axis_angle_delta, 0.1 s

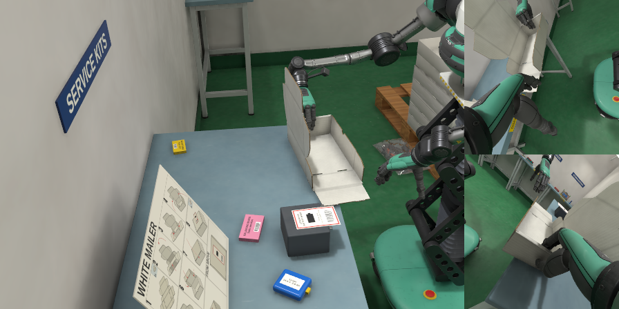R 509 -90 894, -1 26 -97, -12 96 26, 3, tips 13 35 122, 23 52 125, 6 53 124, -10 43 56, -22 41 51. L 298 314 921, -3 2 -100, -64 77 4, 96, tips 15 12 123, 21 -105 124, 4 -106 125, -12 -107 122, -28 -105 102. Base. Camera 710 1475 1830, 4 -83 -55, -100 0 -7

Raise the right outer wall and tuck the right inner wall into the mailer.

right position: -0.4 -1.5 -0.1; rotation: 0.01 0.18 -0.98 3.6; gripper: 0.0; thumb: 0.7 3.7 -2.0; index: -0.4 -2.2 -1.1; middle: -0.2 -2.0 -1.2; ring: 0.0 0.0 0.0; little: 0.0 0.0 0.0
left position: 0.0 0.0 0.0; thumb: 0.0 0.1 0.0; index: 0.0 0.0 0.0; middle: 0.0 0.0 -0.1; ring: 0.0 0.0 0.0; little: 0.0 0.0 0.0
base: 0.0 0.0 0.0
